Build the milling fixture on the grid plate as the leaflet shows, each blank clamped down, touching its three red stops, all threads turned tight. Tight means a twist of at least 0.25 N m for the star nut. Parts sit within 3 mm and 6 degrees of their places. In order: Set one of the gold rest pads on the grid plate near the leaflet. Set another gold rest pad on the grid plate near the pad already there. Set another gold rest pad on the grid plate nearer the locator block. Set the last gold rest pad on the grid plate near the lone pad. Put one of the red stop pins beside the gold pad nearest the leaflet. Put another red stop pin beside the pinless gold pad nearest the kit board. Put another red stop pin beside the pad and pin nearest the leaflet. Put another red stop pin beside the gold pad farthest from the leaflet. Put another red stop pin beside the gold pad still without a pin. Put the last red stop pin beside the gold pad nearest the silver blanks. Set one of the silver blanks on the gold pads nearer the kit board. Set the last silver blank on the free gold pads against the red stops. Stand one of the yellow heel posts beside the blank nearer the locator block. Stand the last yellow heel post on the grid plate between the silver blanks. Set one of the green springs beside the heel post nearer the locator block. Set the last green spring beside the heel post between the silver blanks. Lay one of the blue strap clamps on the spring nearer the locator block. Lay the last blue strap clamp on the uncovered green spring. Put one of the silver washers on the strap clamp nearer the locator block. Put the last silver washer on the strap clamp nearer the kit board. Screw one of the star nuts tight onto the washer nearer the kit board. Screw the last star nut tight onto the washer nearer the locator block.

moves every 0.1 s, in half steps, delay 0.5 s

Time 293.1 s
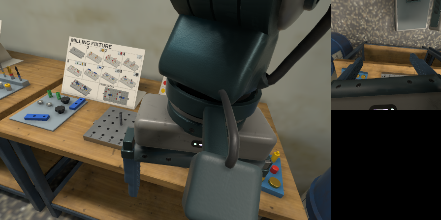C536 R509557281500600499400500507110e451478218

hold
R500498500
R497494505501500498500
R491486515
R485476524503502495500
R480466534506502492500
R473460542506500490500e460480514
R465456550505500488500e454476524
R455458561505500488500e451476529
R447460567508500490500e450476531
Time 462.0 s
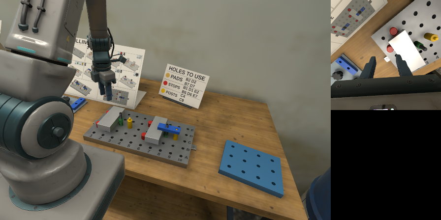C536 R441611418500600500571500430046e457482368

R424544535502468500500
R443550527500476502500
R470544514500488502500
R489534505
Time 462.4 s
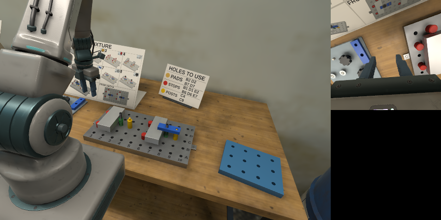C536 R420615427500600499589500455046e450490378

R500518500
hold
hold
hold
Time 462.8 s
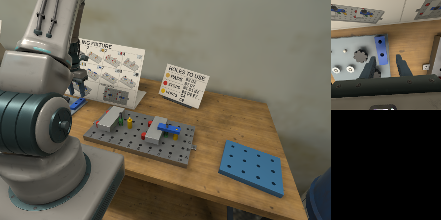C536 R404624434500600499597500477046e442501389

R500518498
R497536497
R497542497
R498532500
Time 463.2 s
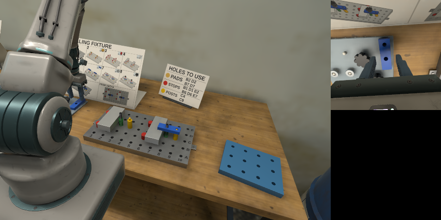C536 R403629435500600500598500479046e441504391

R502518500
hold
hold
R500500500500498500500
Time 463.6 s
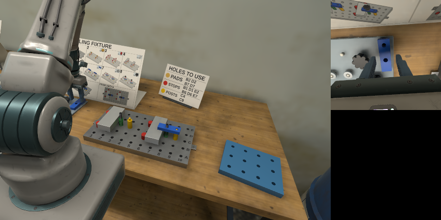C536 R403633435500600500598500479046e440506393

R500500500
hold
R500498500500500500470
hold
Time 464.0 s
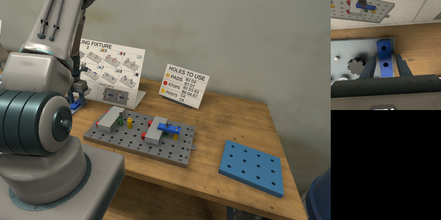C536 R402637435500600500598500479046e439509394

R500500500
hold
hold
hold
R509478494500506500500
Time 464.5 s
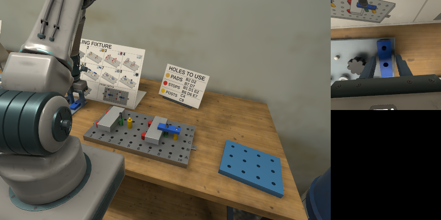C536 R402637435500600500598500479046e439509394

R519454487500516500500
R543434475500532500500
R565430461500548500500
R579434454500558500500
R586440450500562500500
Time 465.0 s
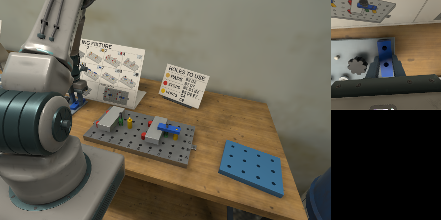C536 R402637435500600500598500479028e439509394

R590448447498566500500
R592452446498568500500
R593458444498568500500
R593462444500570500500
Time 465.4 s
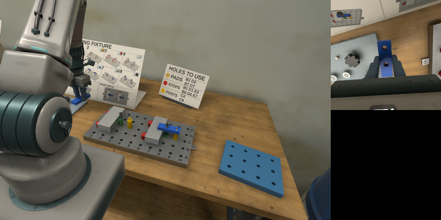C536 R412624429500600500589500454028e444498386

R595468443500570498500
R595474443498572499500
R597484443498572500500
R594494446500570500500
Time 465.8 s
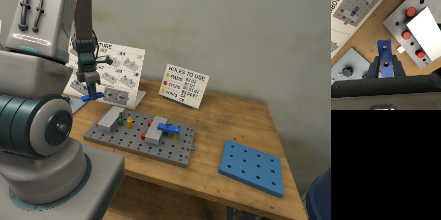C536 R431613418499600500558501418028e450484372

R576512456500554500500
R549528471500536500500
R524536488498518500500
R508530498
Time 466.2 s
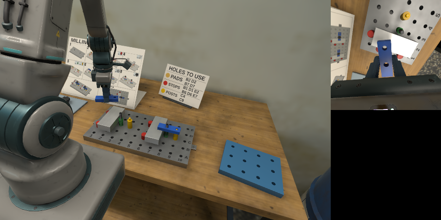C536 R450607406500600500510500401028e455476359

R502516500
hold
hold
hold
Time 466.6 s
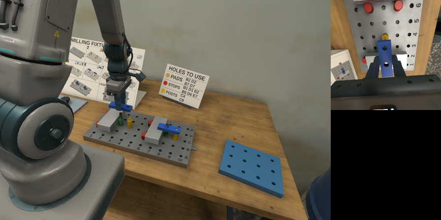C536 R464611398500600500475500403028e459475355

R500508500
R501516498
R502524500
R502528500
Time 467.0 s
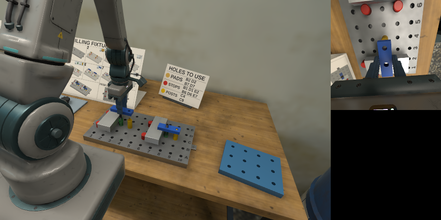C536 R465614398500600500474500403028e460477358

R502530500
R500526500
R500516500
hold
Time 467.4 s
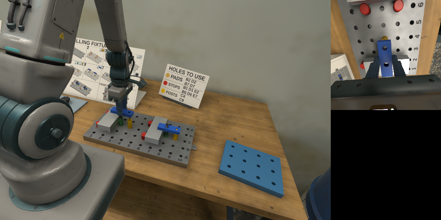C536 R465617398500600500475500403028e461478360

hold
R500500500500500500514
hold
hold
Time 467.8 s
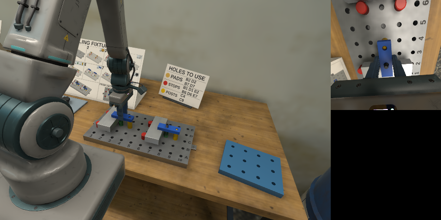C536 R465623398499600500475500403028e462481365

hold
hold
hold
R494478501
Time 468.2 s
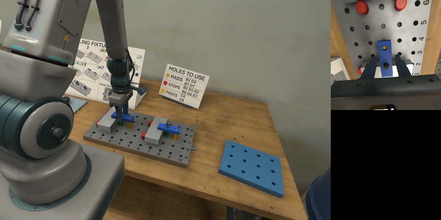C536 R465623398500600500475500403042e462482366

R484458504
R452452514
R419462524e443480487
R399474533e434490500
R395484534
R393490533
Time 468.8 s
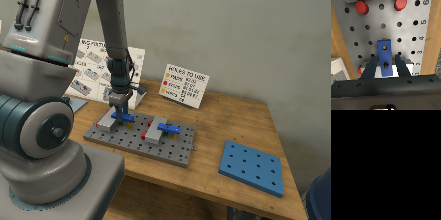C536 R465621398500600500475500403042e461481365

R393494533
R391498533
R393502533
R393504535
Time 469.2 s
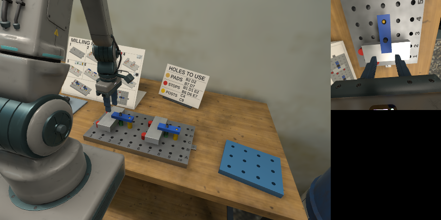C536 R451613403500600500474500403042e451477361

R393506535
R393508535
R395510532
R395512532
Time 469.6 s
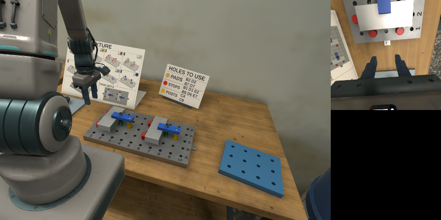C536 R428612409500600500475500403042e440478364

R395514534500498502500
R395518534
R397522534
R397526532e434554523
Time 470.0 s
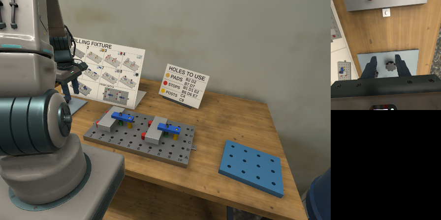C536 R406613417501600500475500403042e428483369

R401532531
R416538527
R437544522
R464540513
